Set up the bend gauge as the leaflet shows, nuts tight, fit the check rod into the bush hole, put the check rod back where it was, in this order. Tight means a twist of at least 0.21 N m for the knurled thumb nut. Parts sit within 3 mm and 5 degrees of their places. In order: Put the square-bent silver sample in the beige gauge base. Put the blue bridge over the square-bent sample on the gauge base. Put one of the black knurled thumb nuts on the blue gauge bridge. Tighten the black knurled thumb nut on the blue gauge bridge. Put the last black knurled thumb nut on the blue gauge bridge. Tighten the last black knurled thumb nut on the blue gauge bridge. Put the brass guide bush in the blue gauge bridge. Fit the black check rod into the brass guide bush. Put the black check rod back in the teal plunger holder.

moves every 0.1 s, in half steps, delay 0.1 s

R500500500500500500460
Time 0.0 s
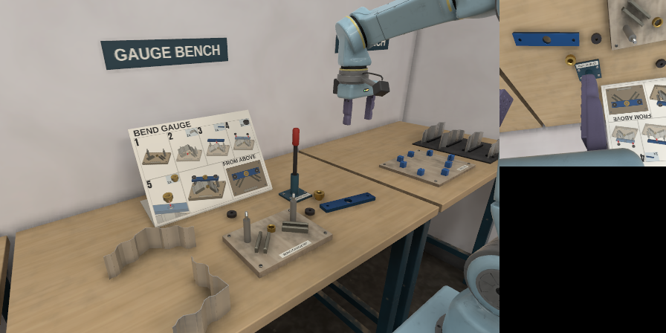C523 R559552426500600500418500443072e597492353

R488508489500500500460
R469522473500498500460
R448534456500496500466
R436544445500494500500
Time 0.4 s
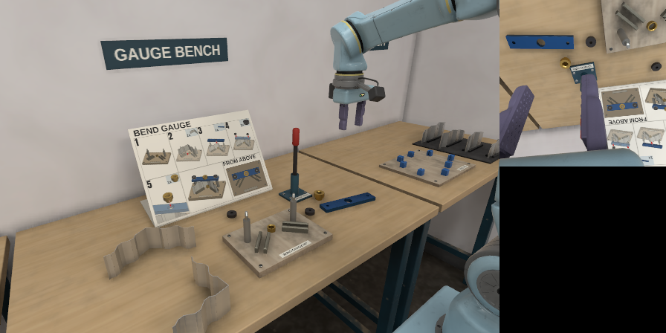C523 R554555422500600500418500443042e597492353

R430548440500494500500
R428550439500494500500
R428548439500494500500
R426548438500494500500
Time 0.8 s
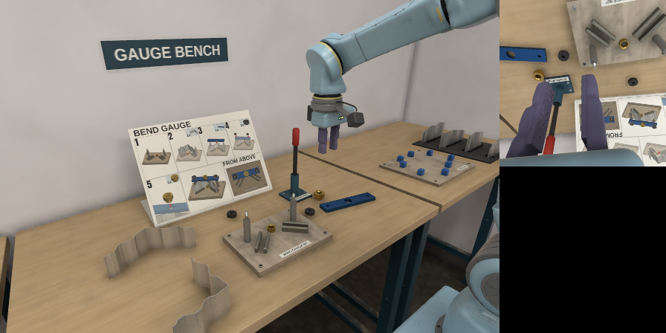C523 R539566409500600500421500439028e594492351

R426546438500494500500
R426546438500496500500
R426546438500496500500
R428546439500494500500
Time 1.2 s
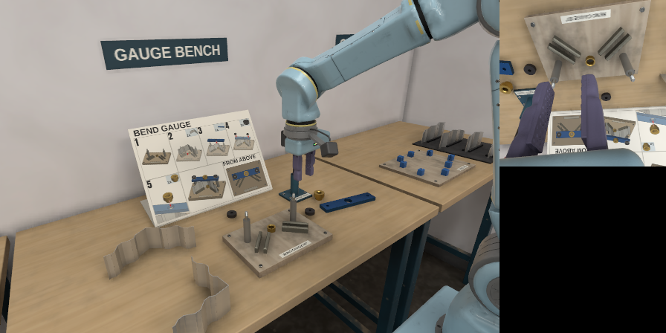C523 R523576395500600500423500436028e588493353

R426546438500494500500
R426546438499494502500
R426546438499494502500
R429546441500494500500
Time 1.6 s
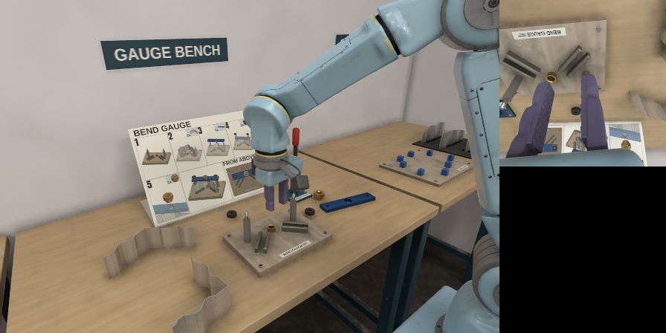C523 R505587380500600500426500433028e574497357

R428548439500494500500
R429550441501494503500
R429550441
R434550444500496500500
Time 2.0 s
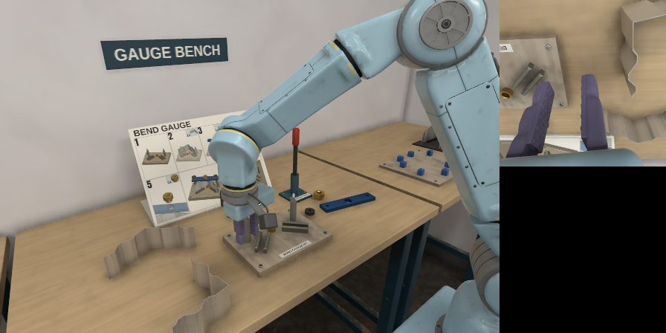C523 R491597368500600500429500430028e563501358

R445542454500496500500
R459532466500496500500
R477518479
hold
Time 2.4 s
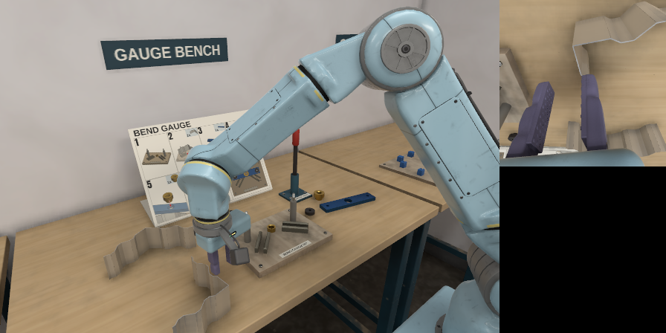C523 R481606359501600500431501428028e550508357

R500500500
hold
hold
R504514502
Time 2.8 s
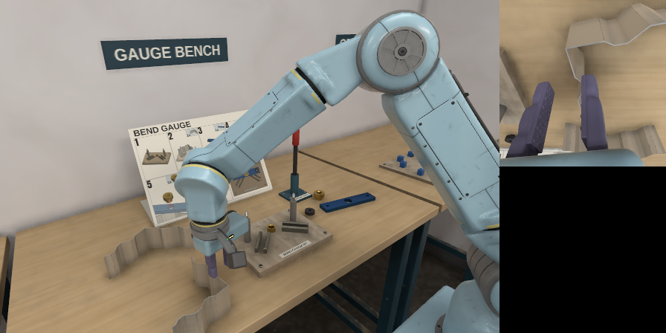C523 R480606358500600500431500428028e549509356

R510534503500502500500
R510544503
R507542504499502502500
R503530504
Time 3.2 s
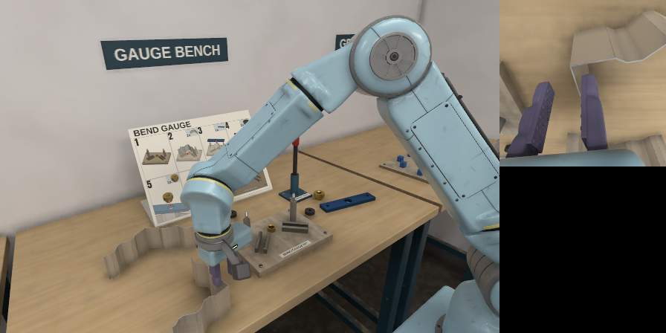C523 R482613359500600500430500428028e547510357

hold
hold
hold
hold
R502500501500500500472
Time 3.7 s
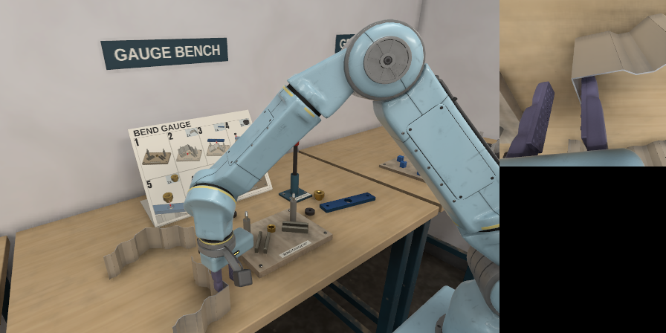C523 R482616359500600500430500429028e546512358

R503500504
hold
hold
hold
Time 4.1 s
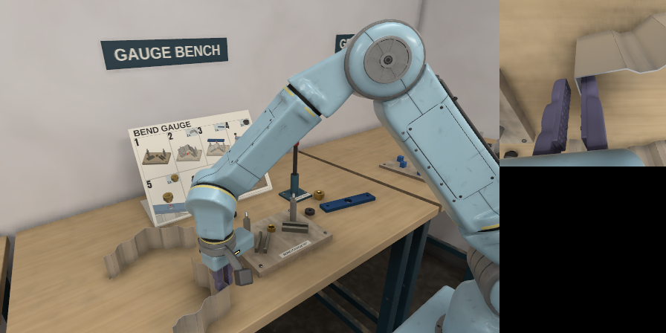C523 R482616360500600500430500429005e546512358

hold
R508472506500490500500
R520448519500476500500
R539442538500450500500
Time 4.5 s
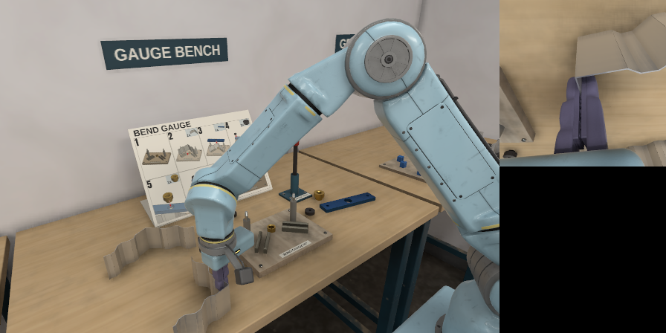C523 R483614360500600500432500427000e547510358

R552452551501428498500
R556462562501420498500
R551472564500420500500
R544482567498418499500
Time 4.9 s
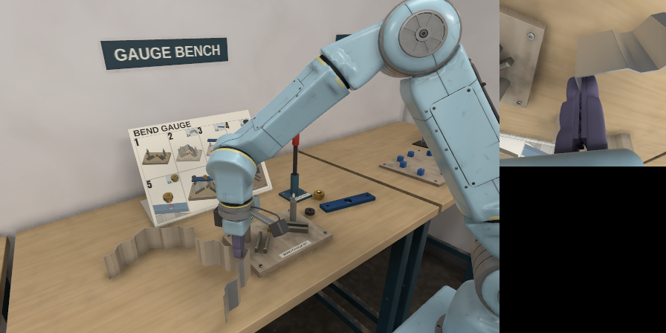C523 R493603371500600500473500404000e560504363

R541488570498418499500
R537494573500416500500
R534498575500414500500
R528500577500416500500
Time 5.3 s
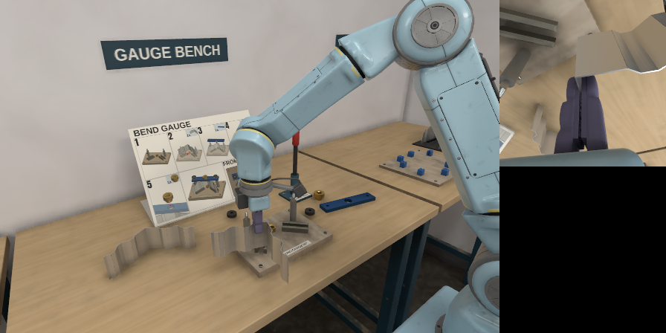C523 R502600386500600500535500406000e569503371

R524504582500416500500
R519508582500416500500
R507510584500418500500
R496514574500430500500
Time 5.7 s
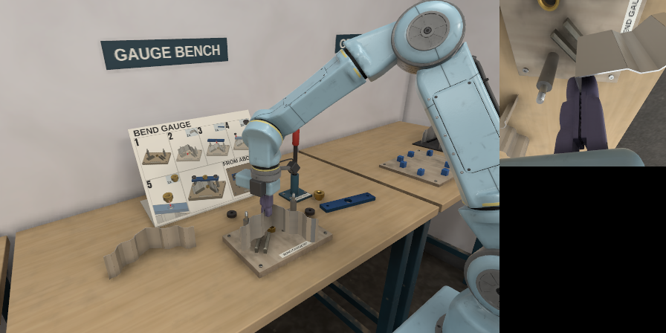C523 R507600404500600500584500446000e574505382

R494518551500454500500
R496518525500476500500
R498510508500490500500
hold
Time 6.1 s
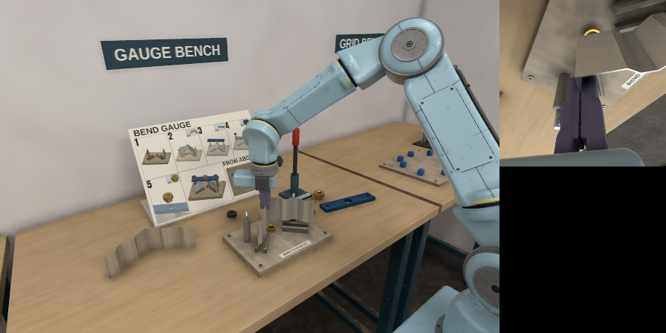C523 R507604416500600500598500481000e574511392

hold
R501508498
R502518496
R502522496500498500500
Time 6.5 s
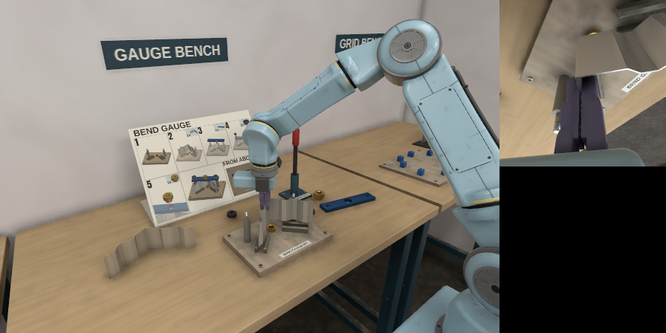C523 R507605416500600500598500481000e574511392

R501520498
R500520500
R500520500
R500514500
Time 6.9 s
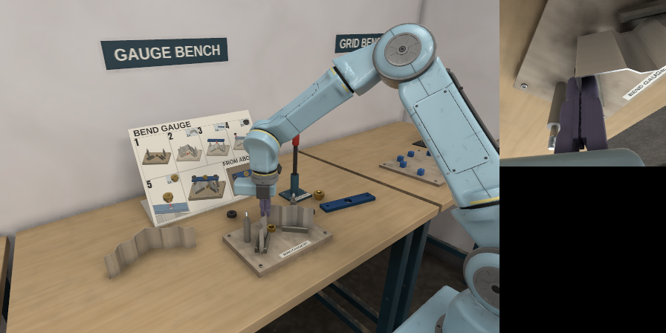C523 R507610415500600500598500482000e572513394

hold
hold
R500502500500500500540
R500502500500500500540
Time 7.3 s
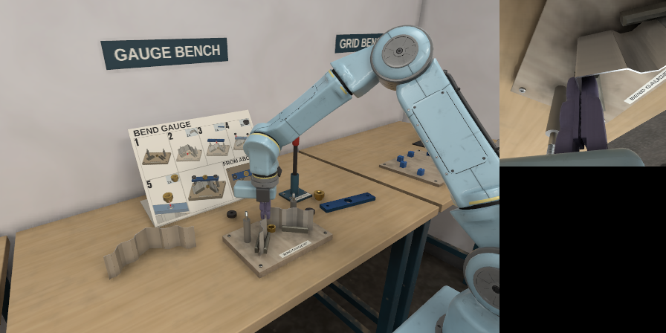C523 R507611415500600500598500482000e572513394

R500502500500500500540
R500500500500500500540
R500500500500500500534
hold
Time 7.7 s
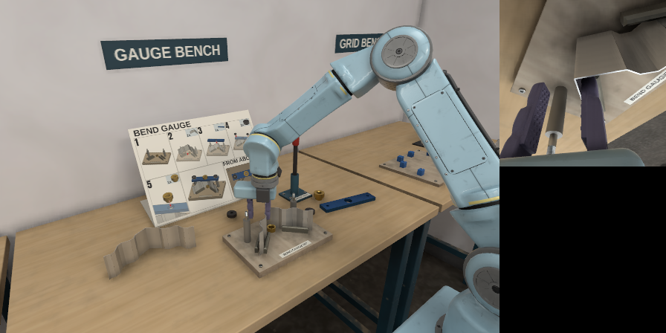C523 R507612415500600500598500482040e572513394

hold
hold
R503494499
R505480498
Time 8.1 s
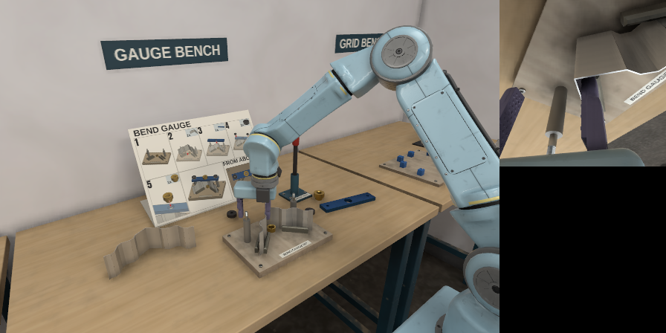C523 R507611415500600500598500482060e572514395

R521464502500512500500
R548454507500532500500
R575460511500550500500
R595474517500566500500
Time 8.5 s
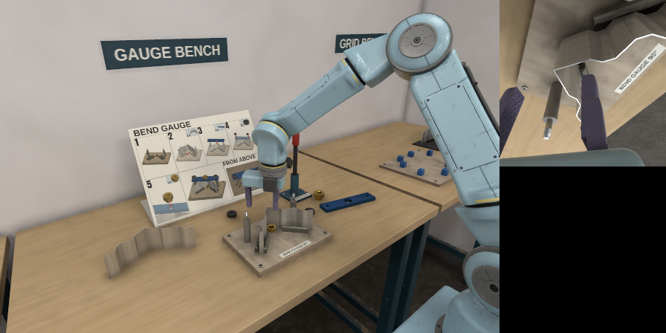C523 R514604416499600500594500466060e577509390

R605486524500570500500
R605492531500564500500
R602496538498554499500
R599498544499548497500
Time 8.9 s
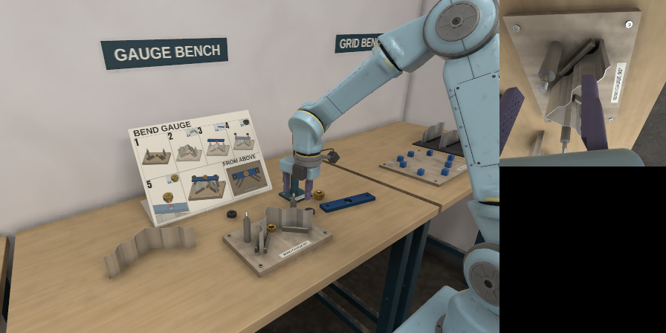C523 R537600422499600500567501426060e589501382

R598506550501542498500
R595514555500534500500
R589528559500524500500
R579542560500516500500
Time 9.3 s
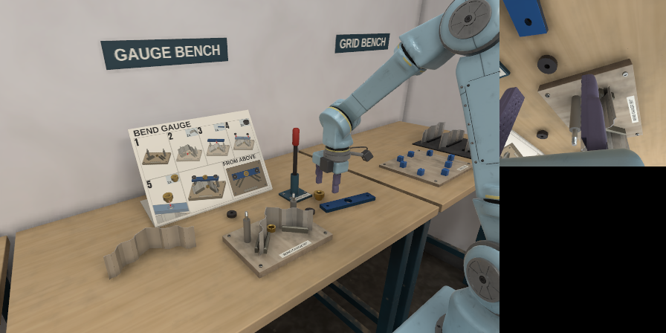C523 R560603435499600500541500409060e598501383

R570554560500510500500
R564560559
R552554551e526534556
R540542540e522528545
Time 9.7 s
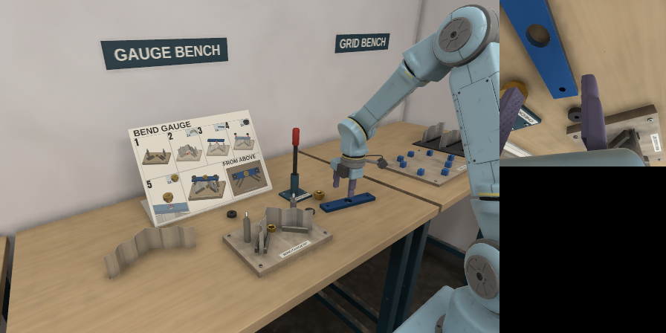C523 R573614446500600500536500407060e601505392

R524524523e511518526
R509510509e504506511
Re499502502
hold
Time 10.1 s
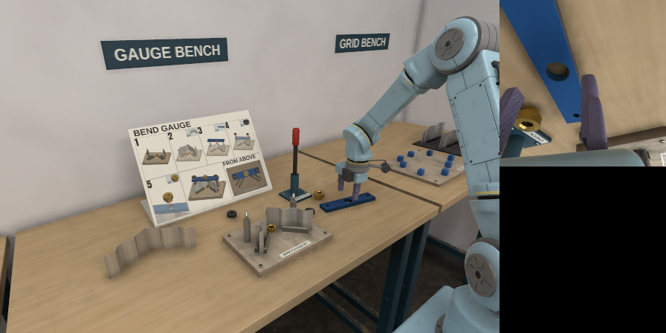C523 R577619451500600500537500407060e605510399

hold
R501514503
R501530507
R499536506
R499528506
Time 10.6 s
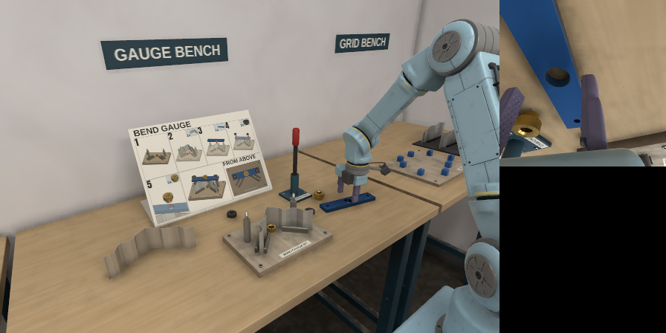C523 R577622451500600500537500407060e604511401

R498516504
R499506502
hold
hold
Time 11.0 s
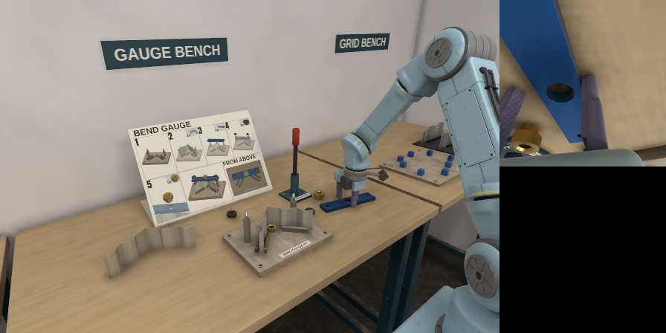C523 R577626452500600500537500407060e604514404

R499500502500500500460
R499500502500500500460
R499500502500500500460
R500500500500500500460
R500500500500500500460
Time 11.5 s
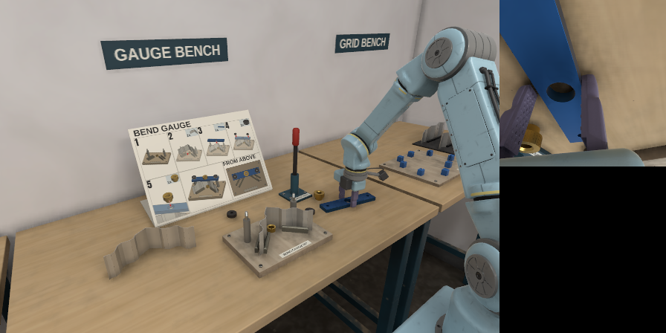C523 R577626453500600500537500407040e604514404

hold
hold
hold
hold
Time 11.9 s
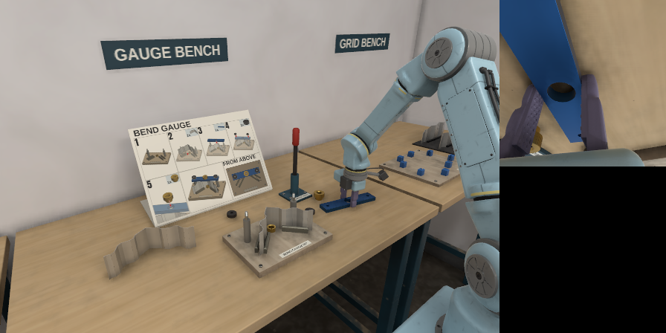C523 R577626453500600500537500407037e604514404

R493472496
R485442490
R466422478500496500500
R451418468500494500500
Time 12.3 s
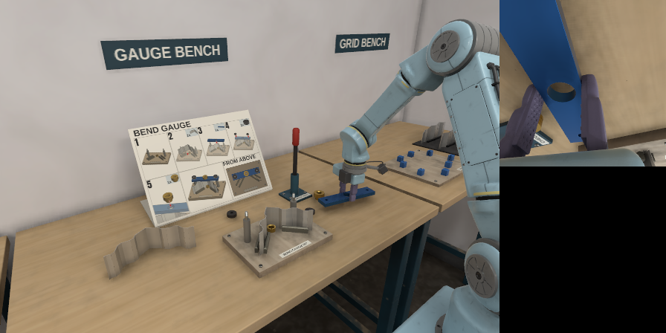C523 R575618451500600500537500407037e603511400

R438418464500494500500
R435422460500494500500
R426434456500492500500
R422448451500492500500
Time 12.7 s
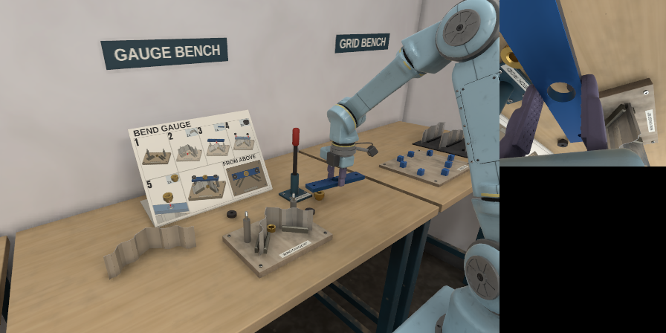C523 R559599441500600500542500409037e598502385

R416468449500492500500
R411482446500490500500
R407492444500490500500
R407498444500492500500
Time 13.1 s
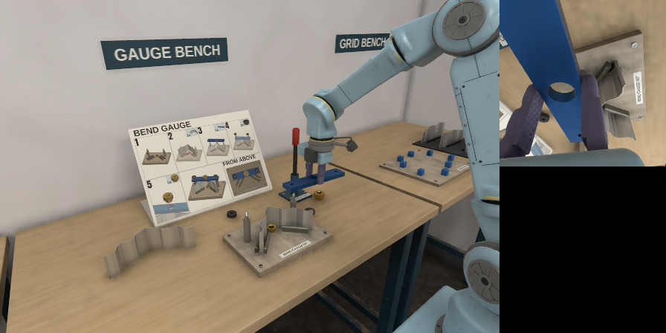C523 R542595431500600500548500412037e593500381

R409500445500492500500
R412500444500490500500
R420500450500490500500
R431502458499492502500
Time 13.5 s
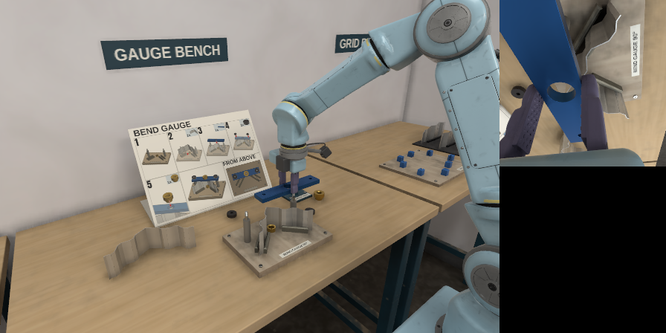C523 R523595419500600500554500416037e584502381

R452506471
R471508481500498500500
R487506491
hold
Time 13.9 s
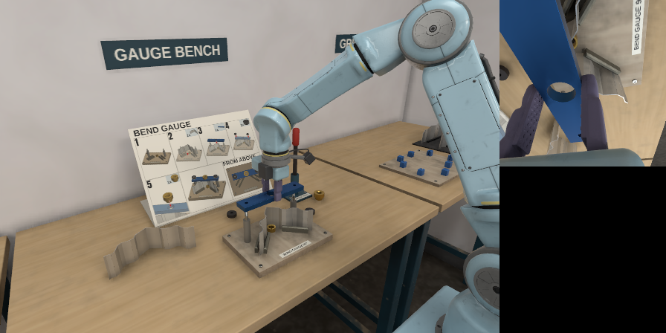C523 R513597413500600499556499417037e578504382

hold
hold
R500508500502500501500
R500516500
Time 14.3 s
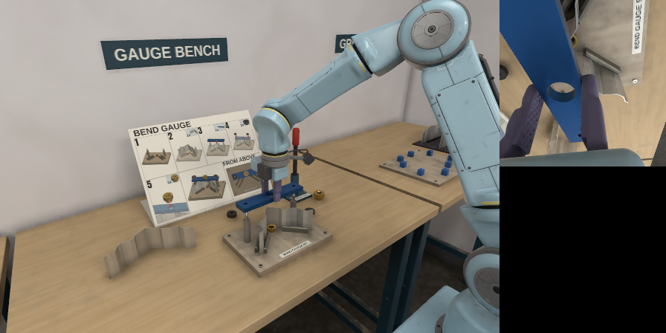C523 R513597413500600500556500417037e577504382

R502518501
R502514501
hold
hold
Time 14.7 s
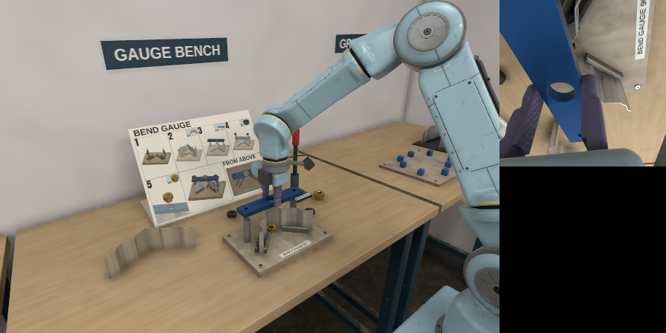C523 R513600413500600500556500417037e576505383

hold
R500504500
R500510500
R500512500
R500508500
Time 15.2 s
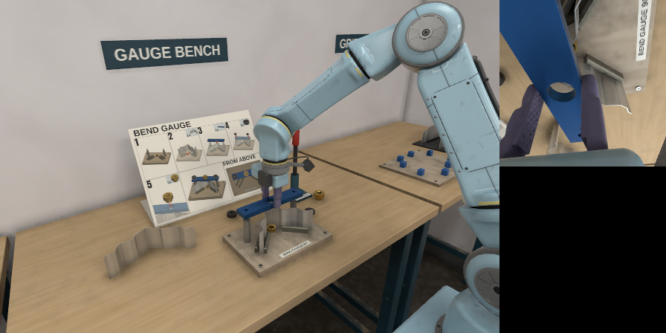C523 R513602413500600500556500417037e576505384

R500504500
hold
hold
hold
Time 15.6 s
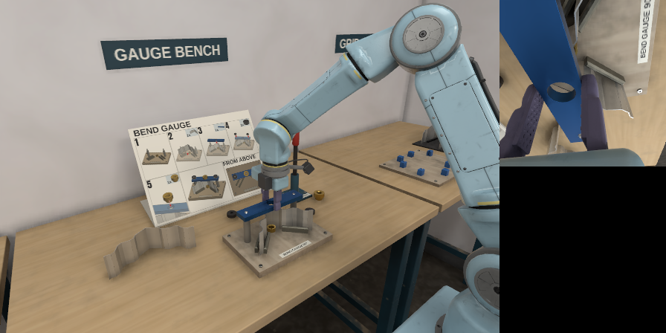C523 R513603413500600500556500417037e576506384

R500508500
R500516500
R500512500
hold
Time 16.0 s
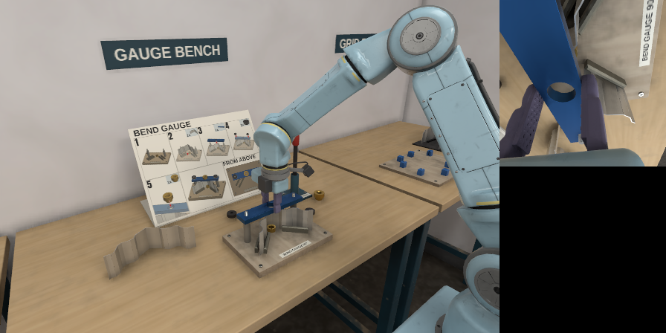C523 R513605413500600500556500417037e575506385

R500500500
hold
R500502500500500500514
R500502500500500500513
hold
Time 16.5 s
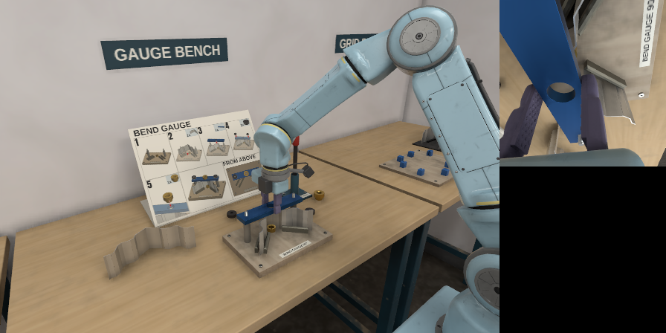C523 R513606413500600500556500417048e575506385

hold
R500496500
R501484498
R498470499500498500500
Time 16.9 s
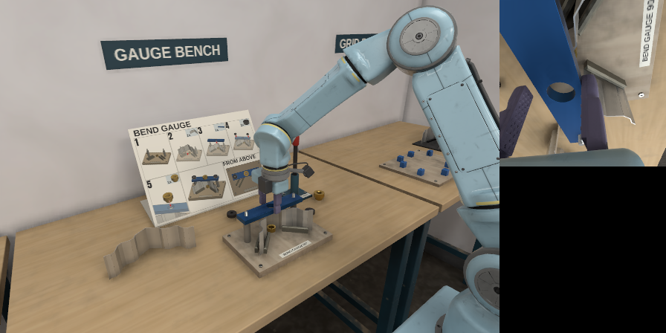C523 R513605413500600500556500417050e575506385

R475464523500492500500
R446466553500484500500
R426478570498480499500
R423492573500480500500
